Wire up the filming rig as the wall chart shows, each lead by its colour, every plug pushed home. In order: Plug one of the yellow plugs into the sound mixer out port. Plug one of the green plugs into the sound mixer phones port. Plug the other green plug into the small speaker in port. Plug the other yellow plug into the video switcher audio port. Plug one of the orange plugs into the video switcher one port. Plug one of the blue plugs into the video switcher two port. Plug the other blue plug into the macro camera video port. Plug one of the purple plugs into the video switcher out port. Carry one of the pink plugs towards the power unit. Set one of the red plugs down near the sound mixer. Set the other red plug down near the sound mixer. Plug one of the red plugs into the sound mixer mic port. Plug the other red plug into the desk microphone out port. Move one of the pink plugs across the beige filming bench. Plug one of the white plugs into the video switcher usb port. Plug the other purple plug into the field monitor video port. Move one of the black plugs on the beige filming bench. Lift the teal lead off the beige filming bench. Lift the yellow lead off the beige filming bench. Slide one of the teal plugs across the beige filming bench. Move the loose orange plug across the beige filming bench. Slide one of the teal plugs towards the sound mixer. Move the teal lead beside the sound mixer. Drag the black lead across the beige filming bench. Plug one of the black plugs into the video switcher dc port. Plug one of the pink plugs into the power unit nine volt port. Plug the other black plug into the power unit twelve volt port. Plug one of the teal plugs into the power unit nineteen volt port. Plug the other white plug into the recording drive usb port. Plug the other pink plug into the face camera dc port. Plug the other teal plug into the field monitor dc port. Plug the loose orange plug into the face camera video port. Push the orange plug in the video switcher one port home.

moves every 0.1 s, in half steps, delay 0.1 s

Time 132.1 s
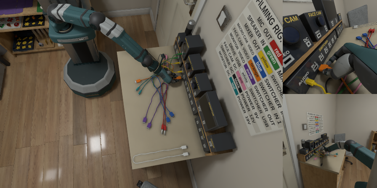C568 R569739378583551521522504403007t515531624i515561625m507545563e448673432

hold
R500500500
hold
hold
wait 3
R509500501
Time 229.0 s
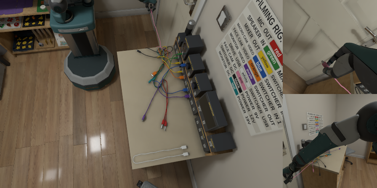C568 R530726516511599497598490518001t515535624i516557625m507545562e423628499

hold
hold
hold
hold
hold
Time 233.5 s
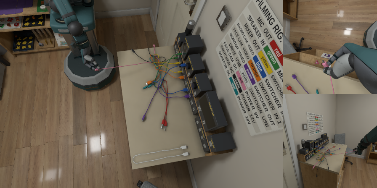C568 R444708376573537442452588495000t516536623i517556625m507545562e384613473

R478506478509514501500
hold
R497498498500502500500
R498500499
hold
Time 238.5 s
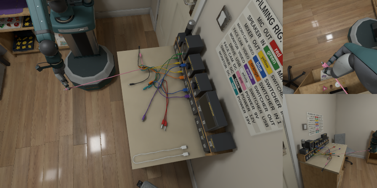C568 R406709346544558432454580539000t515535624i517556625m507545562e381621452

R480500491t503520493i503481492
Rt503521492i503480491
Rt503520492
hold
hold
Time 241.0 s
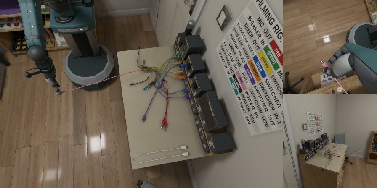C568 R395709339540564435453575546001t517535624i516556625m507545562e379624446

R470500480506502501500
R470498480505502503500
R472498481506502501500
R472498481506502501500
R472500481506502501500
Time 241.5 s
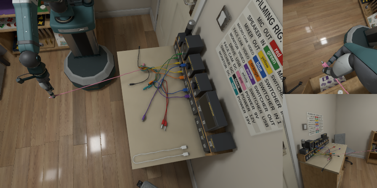C568 R388709334538569438453572551001t517535624i516556625m507545562e377628440

R472500481506502501500
R469500482506502501500t501509497i502490496
R469498482506502501500t501512496i502488495m500500501
R477498484t502514495i503486494
R487500490t503517494i503484493
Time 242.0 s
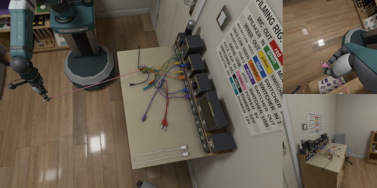C568 R381709330536573442453568556000t516535624i516556625m507545562e375633434

Rt503519493i503482492
Rt502516494i502484493
Rt503519493i503482492
Rt503521492i504480491
hold
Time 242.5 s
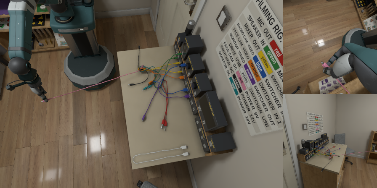C568 R380709329536573442453568556000t516535624i516556625m507545563e374634433

hold
hold
hold
hold
hold
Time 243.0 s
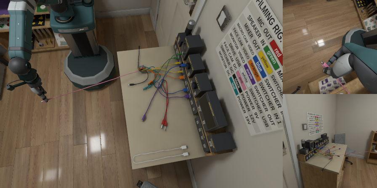C568 R380709329536573442453568556000t516536624i516555625m507545563e374634433

hold
hold
hold
R496498500
R490496497
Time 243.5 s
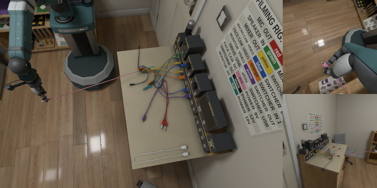C568 R380709329536573442453568556000t516536624i516556625m507545563e374634433

R488496493502502501500
R490498494t503519493i503483492
R490498494t503521492i503481491
R490496494i504481491
R488496493i502480491
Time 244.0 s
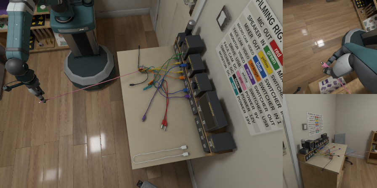C568 R377708328535573442453568557000t515536624i522555625m507545563e373635432

R488496493t506520493
R487496495
R487496495499502502500
R487496495
R488496493
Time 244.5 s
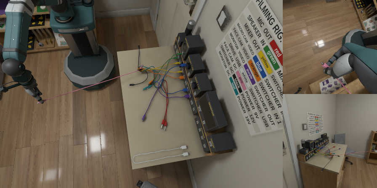C568 R375707326535573442454568557000t514536624i516555625m507545563e372637430

R488498493
R488498493500502500500t507521492i504481492
R487496495
R487496495
R485496494
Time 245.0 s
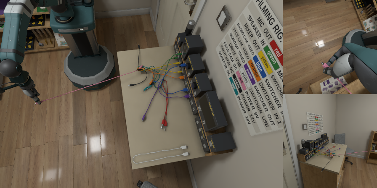C568 R372707325534573441454568558000t514536624i516556625m507545563e372638429

R486496492
R488496493
hold
hold
hold
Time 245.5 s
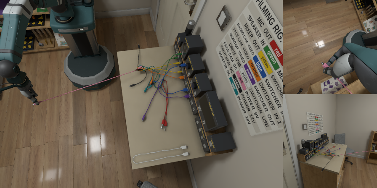C568 R370706324534573441454568558000t514536624i516556625m507545563e371639428

hold
hold
hold
hold
hold
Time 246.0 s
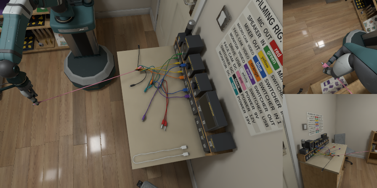C568 R370706324534573441454568558000t515536624i516556625m507545563e371639428

hold
Rt507521491
hold
hold
hold
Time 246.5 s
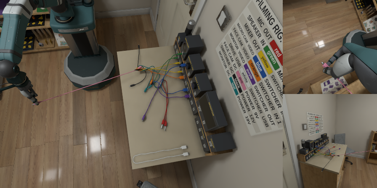C568 R370706324534573441454568558000t515536624i516556625m507545563e371639428

hold
hold
hold
hold
hold
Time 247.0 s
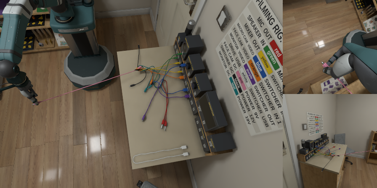C568 R370706324534573441454568558000t516536624i516556625m507545563e371639428

hold
hold
hold
hold
hold
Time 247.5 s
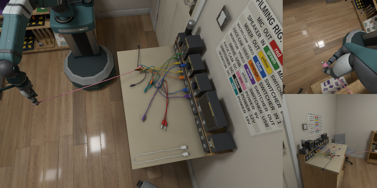C568 R370706324534573441454568558000t516536624i516556625m507545563e371639428

hold
hold
hold
hold
hold
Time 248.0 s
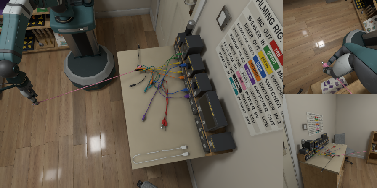C568 R370706324534573441454568558000t516536624i516556625m507545563e371639428

hold
hold
hold
hold
hold
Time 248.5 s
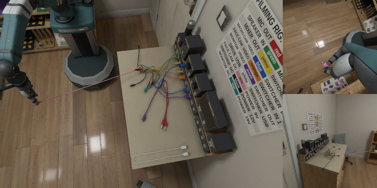C568 R370706324534573441454568558000t516536624i516556625m507545563e371639428

hold
hold
hold
hold
hold
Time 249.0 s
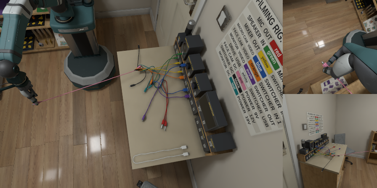C568 R370706324534573441454568558000t516536624i516556625m507545563e371639428

R518496513497500501500
R542492527496498500500
R561486538496496500500t504520493
R569486540496494500500
R563490535496496500500
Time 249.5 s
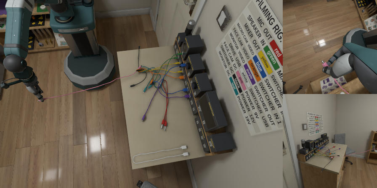C568 R379704329536571440453570555000t518536624i516556625m507545563e373634434

R550492529496496500500
R528494516
R510496506
R503500499t501514495i502486494m500500499
Rt500508498i501491497
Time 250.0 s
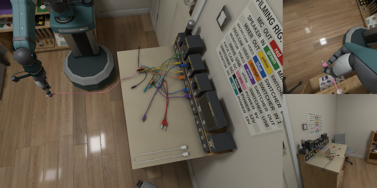C568 R388702334538569439453571552000t518536624i516556625m507545563e377628440

hold
Rt501508497
R500500500500500500500t501509497
hold
hold
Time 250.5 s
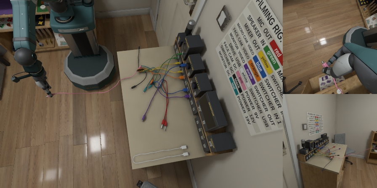C568 R388703334538570439453571552001t517535624i516556625m507545562e377628440

hold
hold
hold
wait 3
R519486518500494500500
R543470537500488500500
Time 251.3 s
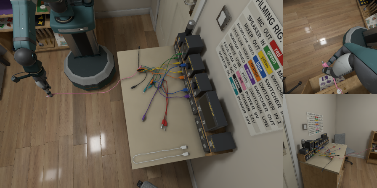C568 R388702334538570439452571552001t517535624i516556625m507545562e377628440

R568452558499480502500
R582442569499474502500t500511496i502489495m500500501
R592438577499472502500t500514495i502487494
R595436579499470502500t501516495i503485494
R598436578499468502500t501518493i503484493
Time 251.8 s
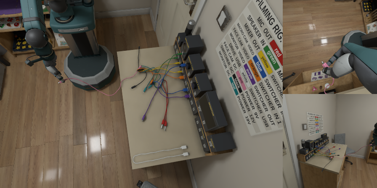C568 R408689351549569447442571540000t516535624i516556624m507545563e381620454

R598436578499468502500t502520492i504482492
R596438582499468502500t502521492i503480491
R596442586499466502500
R592450593499464502500t506518493i494480490
R588460603499462502500t510518493
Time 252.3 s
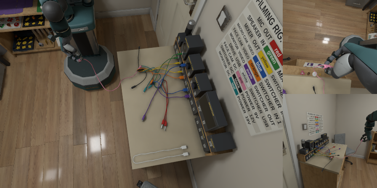C568 R432673373562569462433571520000t511538623i521555625m507545563e383614469

R579474614499462502500t511518493i500480490
R573486621499462502500
R565498626501460503500
R560506628501458503500
R556510630501458503500
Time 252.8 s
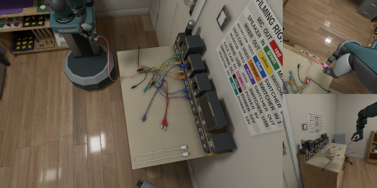C568 R450669403570570484429570495000t516536624i519555625m507545563e379611484

R553510631501456503500
R555512632501454503500
R556512630501454503500t506521492i501481491
R556512630501454503500
R553512624501454503500
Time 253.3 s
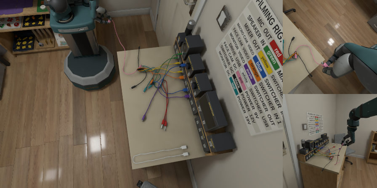C568 R463672436569571511434568468000t517535624i517555624m507545563e371610493

R544508602501462503500i504482492
R531506574501474503500
R518504541500486500500t501521492
R508502518
Rt499515495i502488495m500500499
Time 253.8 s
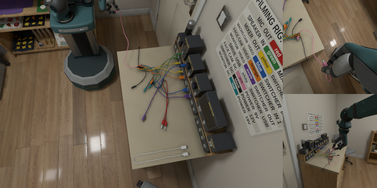C568 R471674456563573527443567453000t520535624i516555624m507545563e370610493

Rt498509497i501493498
hold
hold
hold
B501500500
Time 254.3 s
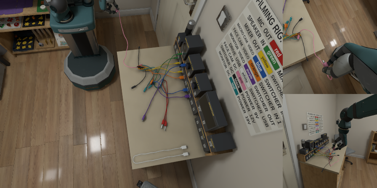C568 R471674456563572527443567453000t518536624i516557625m507545562e370610493

B505500500
B512500500
B519500500
B526500499
Rt500508498i502490496 B533500499
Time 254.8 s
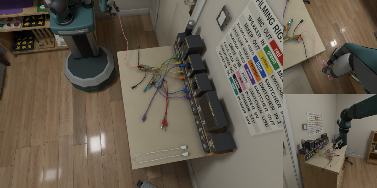C568 R472674451563572527443567453000t518536624i516557625m507545562e371610489

B540500499
B546500499
B551500499
B557500499
B562500500
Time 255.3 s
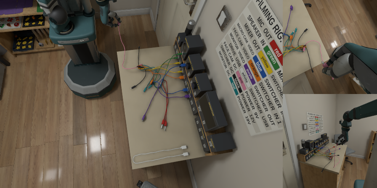C568 R475674428563572527443567453001t517534625i517556625m507545562e374610468

B565500500
B568500500
Rt500510497 B572500500
B574500500
B575500500
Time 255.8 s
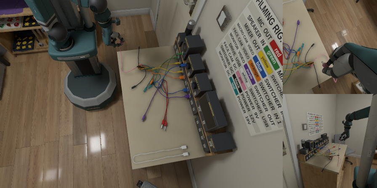C568 R481674393563572527443567453001t516534624i517556625m507545562e380610434

B576500500
B575500500
B575500500
B574500500
B572500500
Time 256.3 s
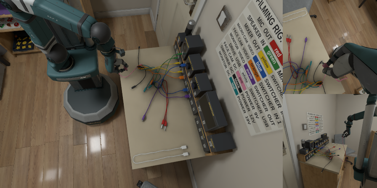C568 R487674354563572527443567453001t516534624i517556625m507545562e386610395

B568500500
B564500500
B561500500
B556500500
B551500501
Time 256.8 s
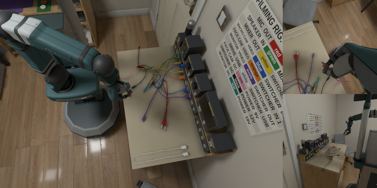C568 R492674320563572527443567453001t516534624i517556625m507545562e391610360

Rt502510497i501492498 B546500501
B540500500
B533500500
B525500500
B519500500
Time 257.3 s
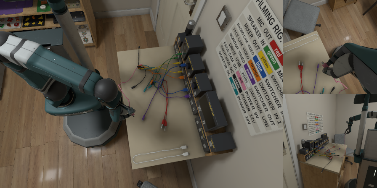C568 R496674299563572527443567453001t516535624i516556625m507545562e395610338

B512500500
hold
hold
B500500500
hold
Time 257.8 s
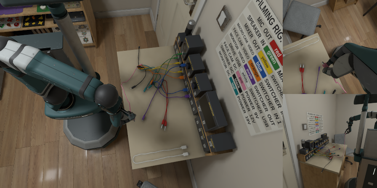C568 R496674296563572527443567453001t516535624i516556625m507545562e396610332

hold
hold
hold
hold
R504528486497490498500
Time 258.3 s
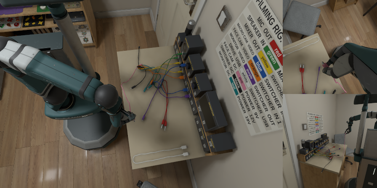C568 R496674295563572527443567453001t516535624i516556625m507545562e396610332

R509558473491478495500
R514588460486468492500t501511497i501490496
R517606452482460492500t502513496i502488495
R517616447477454491500t502515495i502486494
R519616448473450491500t503517494i503484493
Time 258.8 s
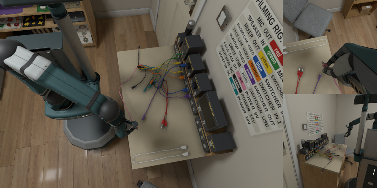C568 R500694287559573535461564433000t516535624i516556625m507545562e401610330

R522612455465438489500t502519493i503482493
R525604466456428488500t503522491i504481491
R528594477450422490500
R529584487445422491500t503521492
R530580492441424493500
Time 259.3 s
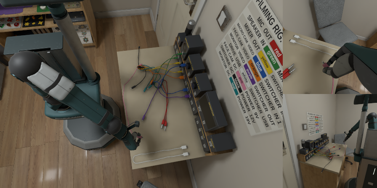C568 R506721279542582539516535408000t516536624i516556625m507545562e416613321

R531578495443430494500
R532576498456448500500
R530570501473468498500
R524552502492494490500
R515534502505514480500
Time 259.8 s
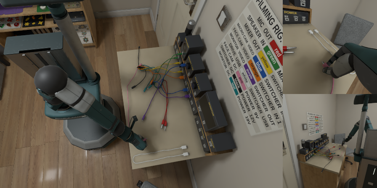C568 R513741278529593522558501419000t516536624i516556625m507545562e432620312

R509518501512524475500t502518494i503483493
R506510501515524474500t501511496i502489496
R502504501510516483500t500509497i501492497
R500502500t501511496i502489496
Rt500509497i501491497
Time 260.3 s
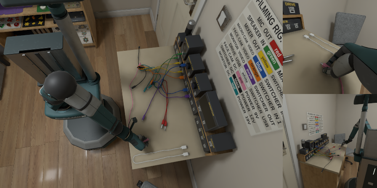C568 R516744278549584524544500410001t516535624i516556625m507545562e438624310

hold
hold
Rt500508498i501492497
Rt500504499i501496499
Rt500499500i500501500
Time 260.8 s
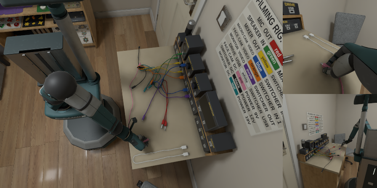C568 R516744278549584524544500410001t516535624i516556625m507545562e438624309

Rt500498500i500503500
Rt500496500i499504500
Rt500493500i499508500m500500502
Rt499494500m500498507
Rt499497500m500499505
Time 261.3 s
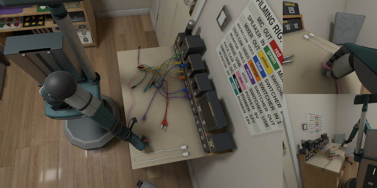C568 R516744278549584524544500410010t516529624i515563625m507545563e438624309

Rm499499507
Rm499501504
R500498500m500501504
R500496500m500500502
R500496500m500500502
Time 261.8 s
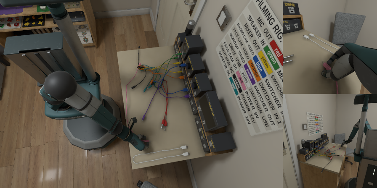C568 R516743278549584524544500410013t515527624i515566625m506544571e438624310

R500496500m500500502
R500496500m500500502
R498492499
R497486501
R499472502499498502500
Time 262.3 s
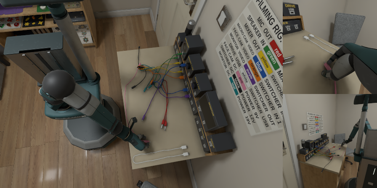C568 R516742278549584524544500410013t515527624i515566625m506544574e437623310

R503458506496494502500
R517460519492484509500
R535472535485470517500
R556482551477454524500
R568486563472442528500
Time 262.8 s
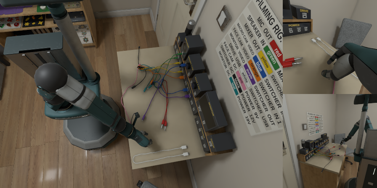C568 R520734283538590524558497418013t515527624i515566625m506544574e432619314

R574484571468436530500
R575484574468434527500
R564488565473444522500
R549492552482458515500
R527494532490476508500
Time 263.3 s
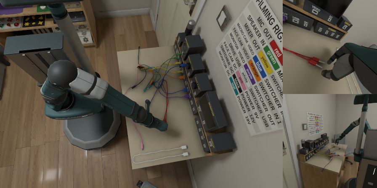C568 R536731299506599510592499460013t515527624i515566625m506544574e440622319

R511496516496490502500
hold
R501500503500500500500
hold
R500500500
